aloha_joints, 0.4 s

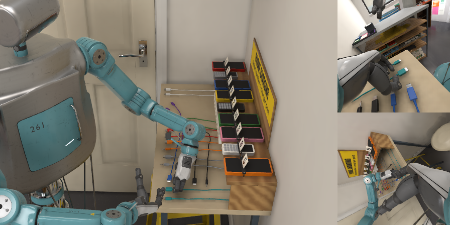R joints 55 8 -64 57 -60 63 -124, 433 125 201, -59 78 21, 35 48 -80, 96, tips 15 -12 123, 21 106 124, 4 106 125. L joints 6 33 0 87 71 -78 -47, 378 301 11, -22 -20 -96, -67 74 0, 7, tips 18 -31 106, 18 -63 108, 7 -43 74. Torso joints 415. Base. Camera 1081 -513 1072, -55 62 -56, 74 67 0
[0.111, 0.575, -0.003, 1.522, 1.247, -1.360, -0.828, 0.08, 0.018, -0.031, 0.106, 0.018, -0.063, 0.108, 0.007, -0.043, 0.074, 0.955, 0.132, -1.118, 0.996, -1.040, 1.091, -2.160, 1.00, 0.015, -0.012, 0.123, 0.021, 0.106, 0.124, 0.004, 0.106, 0.125, 0.415, 0.000, 0.000, 0.000]

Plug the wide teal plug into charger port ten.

[0.110, 0.557, -0.017, 1.475, 1.238, -1.330, -0.869, 0.08, 0.018, -0.031, 0.107, 0.018, -0.064, 0.108, 0.007, -0.044, 0.074, 0.956, 0.130, -1.118, 0.993, -1.040, 1.092, -2.162, 1.00, 0.015, -0.012, 0.123, 0.021, 0.106, 0.124, 0.004, 0.106, 0.125, 0.415, 0.000, 0.000, 0.000]
